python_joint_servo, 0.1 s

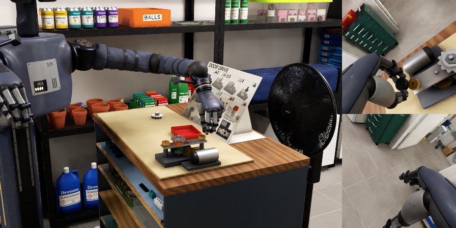R joints 3 113 14 121 95 -62 40, 454 -353 306, 0 0 -100, 100 0 0, 96, tips 15 -12 123, 21 106 124, 4 106 125, -13 107 122, -28 104 102. L joints 67 62 -66 92 82 -58 -4, 597 320 118, 0 0 -100, -86 50 1, 20, tips 15 -29 124, 25 -64 126, 6 -63 124, -10 -43 56, -22 -42 50. Torso joints 670. Base. Camera 1283 -882 590, -55 78 -29, 82 58 0
right.servo_j([0.044, 1.966, 0.247, 2.119, 1.664, -1.075, 0.692])
right.gripper.move(0.096)
right.move_thumb(0.015, -0.012, 0.123)
right.move_index(0.021, 0.106, 0.124)
right.move_middle(0.004, 0.106, 0.125)
right.move_ring(-0.013, 0.107, 0.122)
right.move_little(-0.028, 0.104, 0.102)
left.servo_j([1.178, 1.084, -1.147, 1.601, 1.431, -1.009, -0.067])
left.gripper.move(0.020)
left.move_thumb(0.015, -0.029, 0.124)
left.move_index(0.025, -0.064, 0.126)
left.move_middle(0.006, -0.063, 0.124)
left.move_ring(-0.010, -0.043, 0.056)
left.move_little(-0.022, -0.042, 0.050)
torso.move(0.670)
base.move(0.000, 0.000, 0.000)

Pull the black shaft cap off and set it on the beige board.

right.servo_j([0.045, 1.964, 0.244, 2.122, 1.660, -1.075, 0.693])
left.servo_j([1.155, 1.052, -1.154, 1.412, 1.512, -0.960, -0.259])
left.gripper.move(0.005)
left.move_thumb(0.018, -0.046, 0.119)
left.move_index(0.022, -0.051, 0.122)
left.move_middle(0.006, -0.059, 0.123)
left.move_little(-0.021, -0.042, 0.051)
torso.move(0.672)
